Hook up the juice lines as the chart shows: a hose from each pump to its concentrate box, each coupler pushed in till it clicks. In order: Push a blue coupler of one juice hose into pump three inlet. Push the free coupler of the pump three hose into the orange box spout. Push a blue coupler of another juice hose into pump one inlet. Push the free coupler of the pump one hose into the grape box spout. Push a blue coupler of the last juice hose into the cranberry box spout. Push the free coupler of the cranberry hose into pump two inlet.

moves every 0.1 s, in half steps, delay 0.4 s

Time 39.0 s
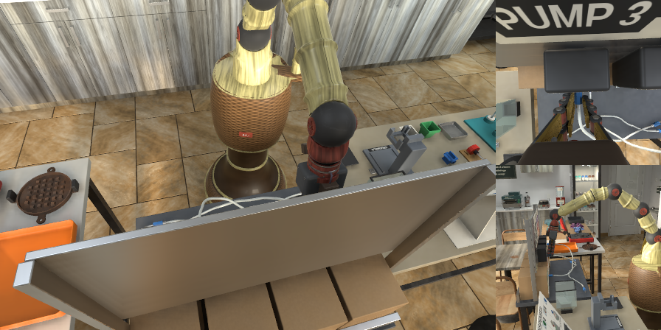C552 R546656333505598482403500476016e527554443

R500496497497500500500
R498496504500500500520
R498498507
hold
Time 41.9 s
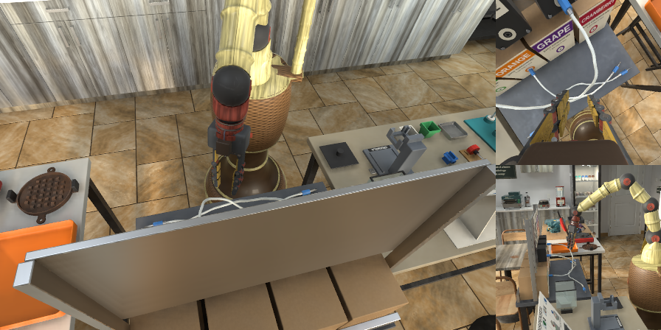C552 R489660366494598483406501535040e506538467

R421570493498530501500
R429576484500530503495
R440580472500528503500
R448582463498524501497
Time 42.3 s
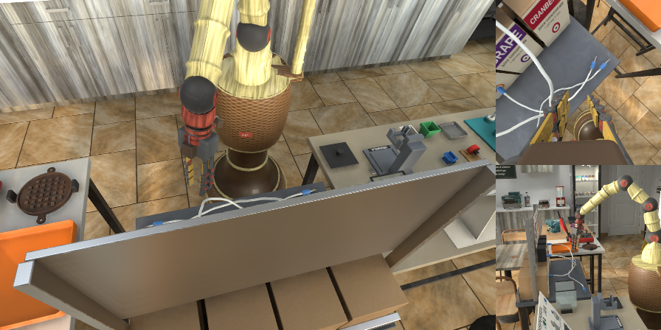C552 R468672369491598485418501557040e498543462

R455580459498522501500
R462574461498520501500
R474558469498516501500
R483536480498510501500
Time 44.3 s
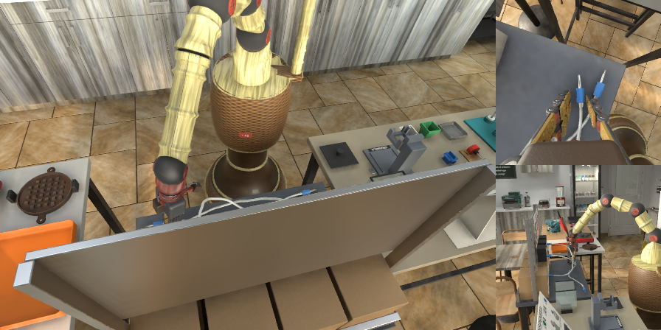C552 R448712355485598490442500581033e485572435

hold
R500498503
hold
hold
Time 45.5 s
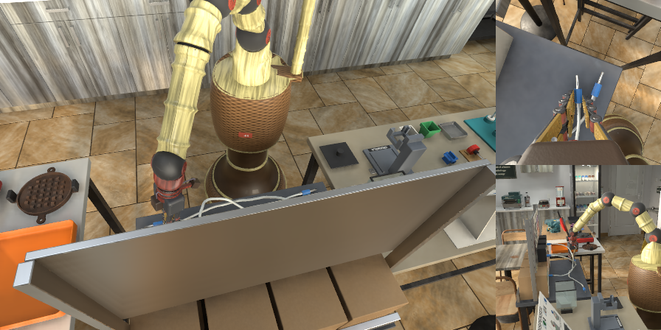C552 R448705356485598489437499578016e486568438

R506398474504484502500
R509396474503484503500
R515398474501482502500
R527400480501478502500
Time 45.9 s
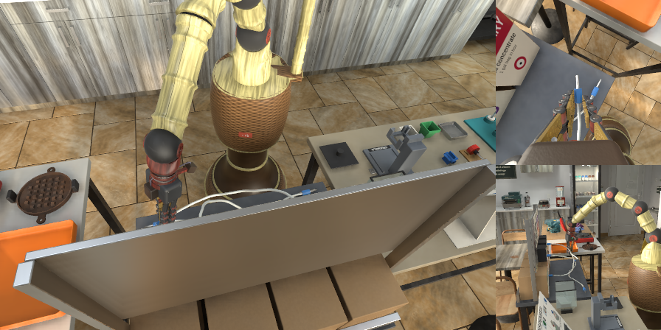C552 R449683351485598488429498570016e489559444

R543406482503472503500
R564420485504468505500
R580438493504466505500
R592458498501466504500
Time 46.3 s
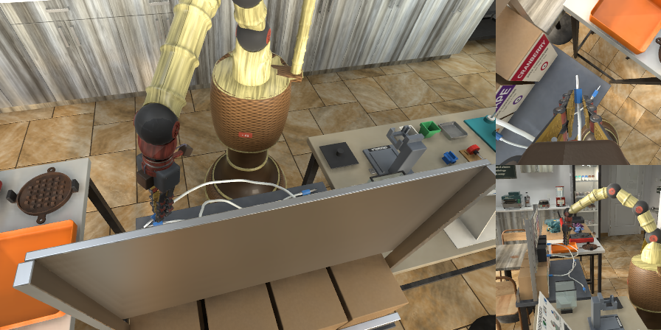C552 R452661345486598487419496559016e492553447

R599476503501464504500
R599504505501464504500
R591530502503466503500
R568562497501470502500
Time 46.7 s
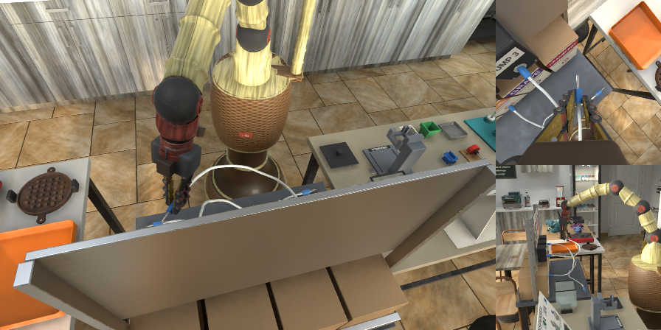C552 R469648343485598485407491536016e500547452

R543586492501476502500
R519596492500484500500
R506598492497488500500
R501598492497490500500
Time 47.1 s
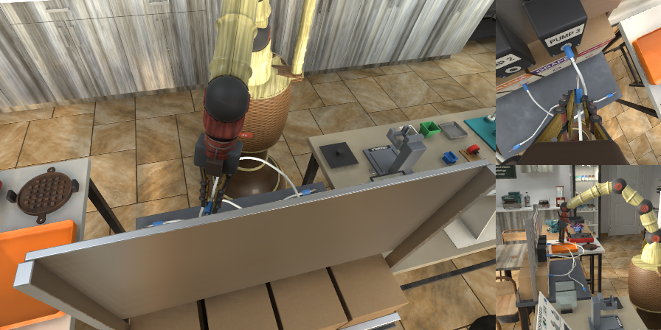C552 R489654343486597483401487511016e508547452

R502598493498492501500
R502598490498490501500
R502596487498488501500
R503580476498482501500
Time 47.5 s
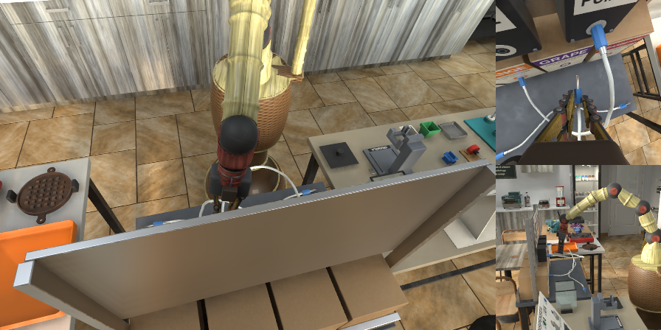C552 R492677341487597482401487501016e508555444

R504562468498474504500
R504534465498474504500
R504512473497480503500
R501498486
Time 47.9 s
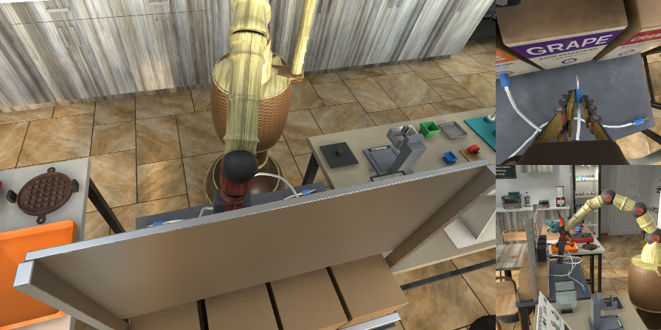C552 R493698337487597481402485491016e508567434

hold
hold
R497498503500498500500
R498498501
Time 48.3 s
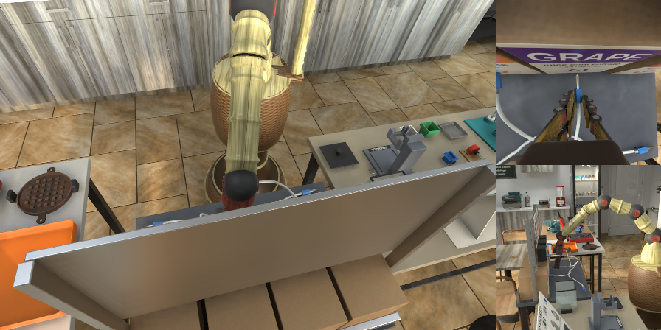C552 R494703330488597478404483476016e508572430

hold
hold
hold
R498494501
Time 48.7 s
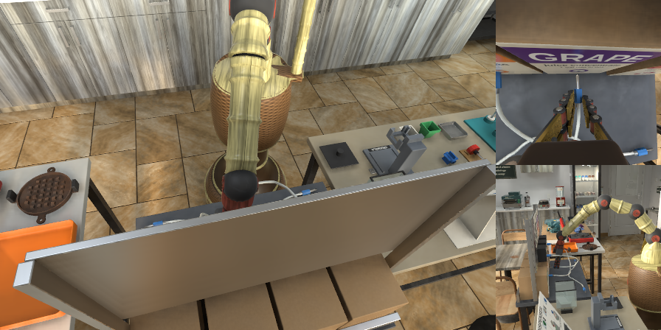C552 R494703330489597478405483476016e508572430

R497494497
R496492493
R498492491
R499494493
R501496492
R501496492
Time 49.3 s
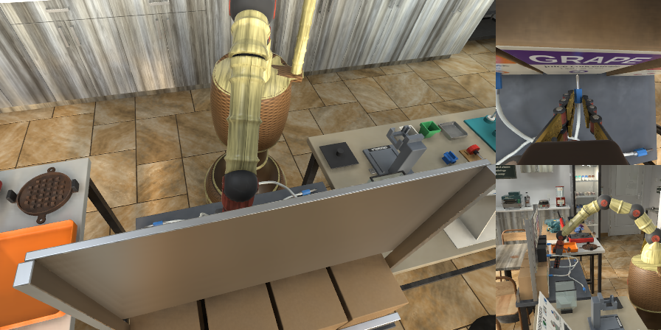C552 R494703330488597477405483476016e508572429

R502496490
R502496490
R501496492
R502496490497500500500
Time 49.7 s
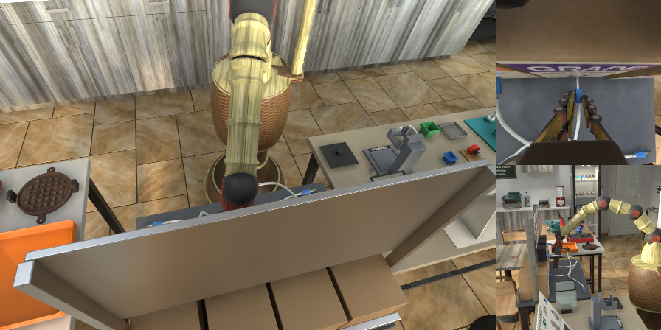C552 R494702327489597478404483476016e508574428

R502496487
R503494485497500500500
R502494487497500500500
R504494486496500498500
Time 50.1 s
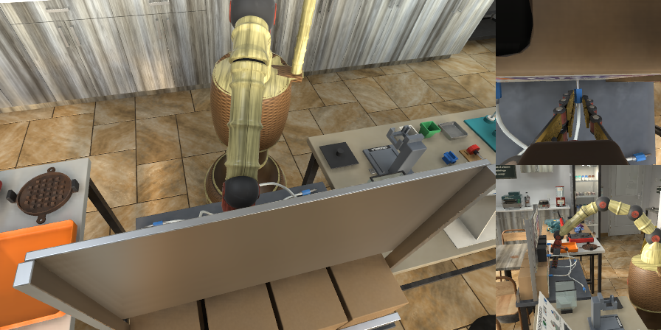C552 R495702325488597478404483476016e509575427

R503494482
R505492478494498500500
R505492475
R505492478
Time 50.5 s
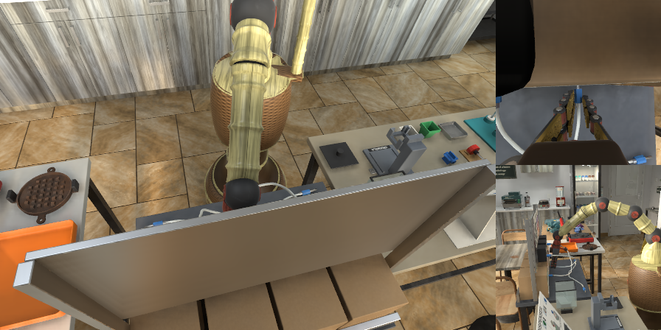C552 R495702324488597478404483476016e509576426

R504492483
hold
hold
hold
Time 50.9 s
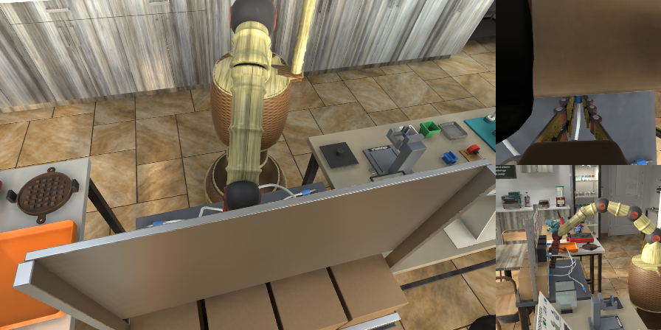C552 R496702321489597477404483476016e509578425

R500494494497500500500
R497496503500500500520
R498496504501500502500
hold
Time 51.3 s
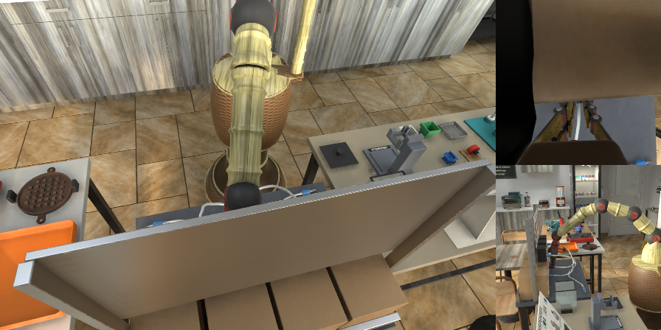C552 R496702321489597477404483476016e509578424

hold
hold
hold
hold
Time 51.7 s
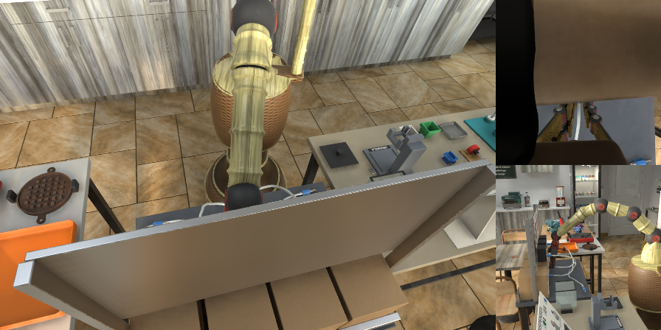C552 R496702321488597478404483476016e509578425

hold
Re498502488
hold
hold
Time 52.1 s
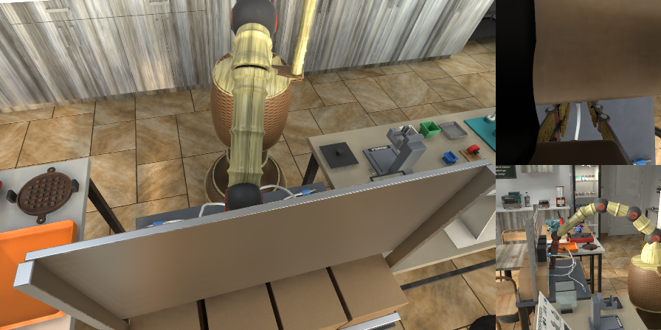C552 R496702321488597478405483476036e509578425

hold
hold
R501478510
R503456519
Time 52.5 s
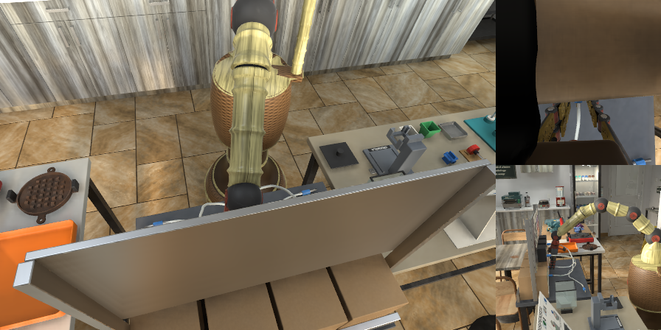C552 R496702321488597478405483476036e509577425

R505432525
R506418529500500500503
R507412530
R507414530
R507414530
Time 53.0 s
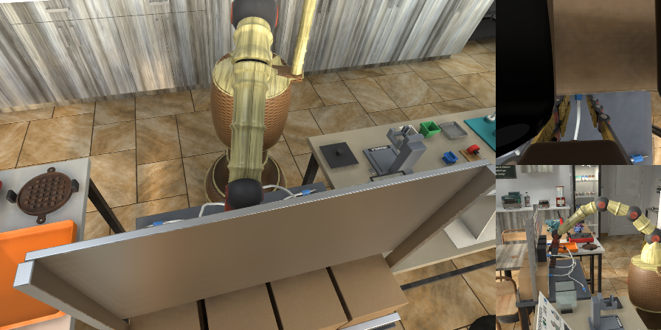C552 R496696323488597478405482476036e510571429

R506414532502502499500
R495416541502510499500
R480422551500520497500
R458438565500534494500
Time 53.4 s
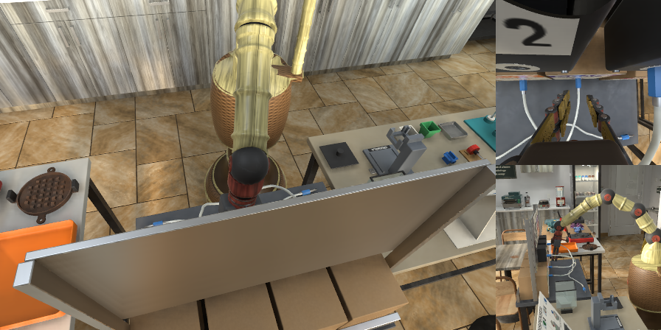C552 R498678330488597477405482476039e511558439

R440454574502544493500
R431466577502552493500
R427476575500556494500
R424490572500556494500
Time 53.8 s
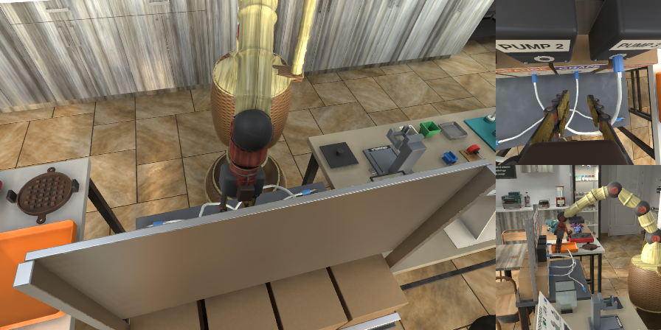C552 R497661339487597478402484486039e510547451

R424504565500556494500
R423522552499558496500
R423540539498558494500
R427560525496554495500
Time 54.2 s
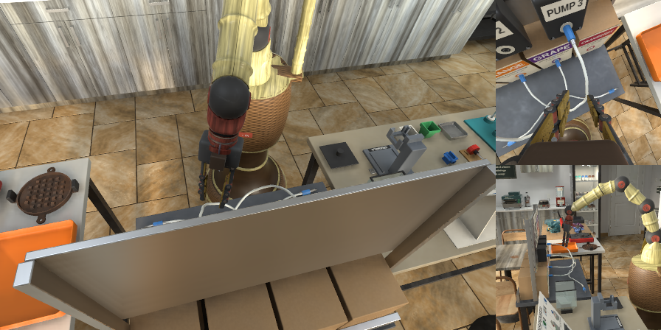C552 R482655355485597484404489525039e505541461

R431576514497550497500
R439584505496544498500
R445588497496538498500
R448588491496536498500
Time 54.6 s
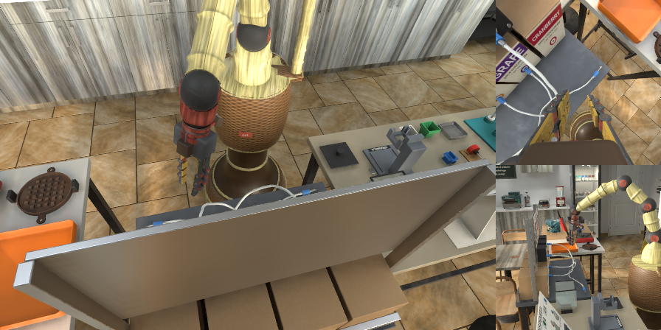C552 R465662365484598489423494563039e499543460

R450588490496536501500
R453588490496534501500
R458580491494530500500
R466558494496524501500
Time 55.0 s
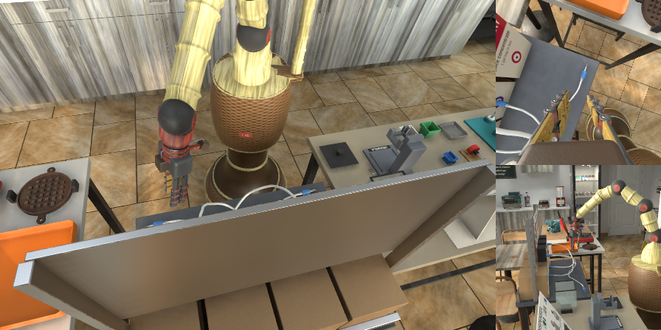C552 R452681365483598493447497585039e491554449

R479536497496516501500
R492516499
R498502501498502501500
hold
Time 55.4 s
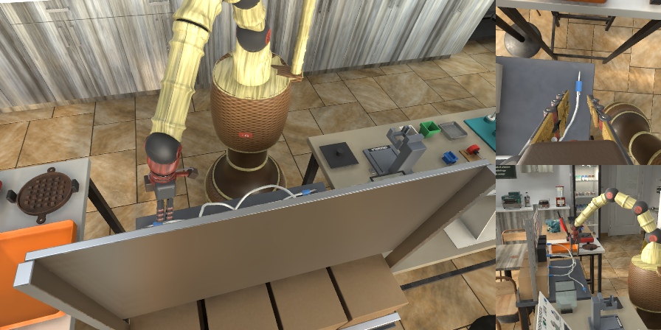C552 R443698363482598495468499595039e485563442

R503496500
hold
hold
hold
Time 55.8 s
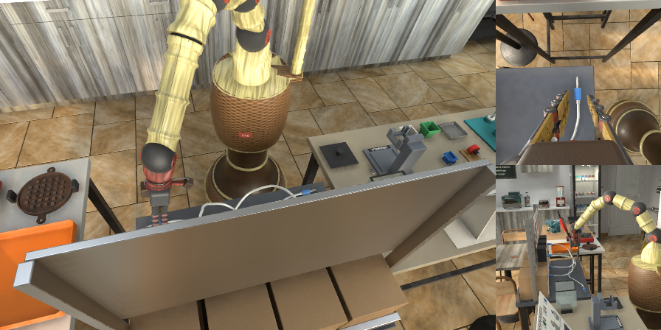C552 R440704362482598495475500597039e483567440

R503496500
hold
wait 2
R501510502
R501524502
